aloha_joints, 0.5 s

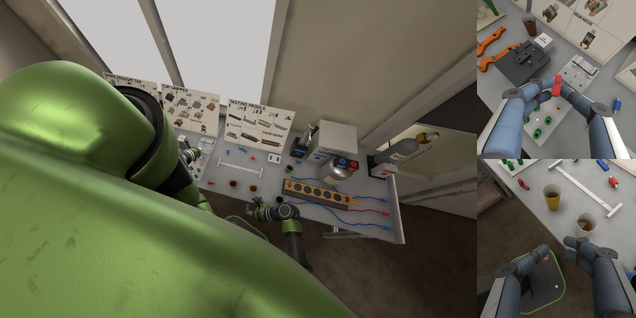R joints -36 -19 103 52 -85 34, 261 74 125, 21 58 -79, 95 -32 2, 21, tips 0 -20 146, 12 19 147, -12 18 146. L joints 66 -21 110 50 -66 53, 314 527 166, 34 55 -76, 84 -55 -2, 8, tips 0 12 145, 12 -12 147, -12 -14 146. Torso joints 785. Base. Camera 83 36 990, 37 26 -89, 57 -82 0
[1.156, -0.368, 1.916, 0.876, -1.157, 0.924, 0.06, 0.000, 0.012, 0.145, 0.012, -0.012, 0.147, -0.012, -0.014, 0.146, -0.622, -0.339, 1.791, 0.908, -1.484, 0.589, 0.17, 0.000, -0.020, 0.146, 0.012, 0.019, 0.147, -0.012, 0.018, 0.146, 0.785, 0.000, 0.000, 0.000]

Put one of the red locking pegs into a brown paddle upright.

[1.162, -0.321, 1.912, 0.925, -1.547, 0.709, 0.00, 0.000, 0.005, 0.142, 0.012, -0.004, 0.144, -0.012, -0.008, 0.144, -0.622, -0.339, 1.791, 0.908, -1.484, 0.589, 0.17, 0.000, -0.020, 0.146, 0.012, 0.019, 0.146, -0.012, 0.018, 0.146, 0.785, 0.000, 0.000, 0.000]
